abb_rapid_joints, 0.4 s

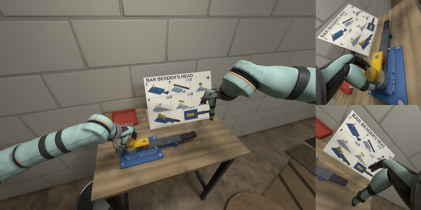R joints 106 76 -85 116 -130 81 -134, 525 -200 244, 0 0 -100, 100 0 0, 81, tips 13 -10 103, 18 89 104, 3 90 105. L joints 57 55 -49 121 74 -86 68, 477 121 94, -1 1 -100, -87 49 1, 46, tips 14 -11 105, 18 -70 106, 3 -70 106. Torso joints 230. Base. Camera 159 0 548, 79 -1 -61, -1 -100 0
T_ROB_R: MoveAbsJ [106.0,75.9,-84.8,116.0,-129.8,80.7,-133.5], vmax, fine, tool0;
T_ROB_R: g_MoveTo 80.6;
T_ROB_R: Set_thumb [12.6,-10.3,103.3];
T_ROB_R: Set_index [17.8,89.0,104.3];
T_ROB_R: Set_middle [3.4,89.6,105.3];
T_ROB_L: MoveAbsJ [56.7,55.5,-49.0,121.2,74.4,-85.7,67.8], vmax, fine, tool0;
T_ROB_L: g_MoveTo 46.3;
T_ROB_L: Set_thumb [14.1,-11.4,104.6];
T_ROB_L: Set_index [17.8,-70.5,105.7];
T_ROB_L: Set_middle [3.0,-70.1,105.6];
Set_torso [230.3];
Set_base [0.0,0.0,0.0];

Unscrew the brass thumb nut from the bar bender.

T_ROB_R: MoveAbsJ [105.9,75.8,-84.8,115.9,-129.9,80.6,-133.5], vmax, fine, tool0;
T_ROB_L: MoveAbsJ [57.7,54.2,-44.8,103.8,111.9,-78.5,-6.8], vmax, fine, tool0;
T_ROB_L: g_MoveTo 47.1;
T_ROB_L: Set_thumb [13.1,-9.7,104.6];
T_ROB_L: Set_index [17.8,-69.2,105.7];
T_ROB_L: Set_middle [3.9,-69.9,105.6];
Set_base [0.3,-0.1,0.0];
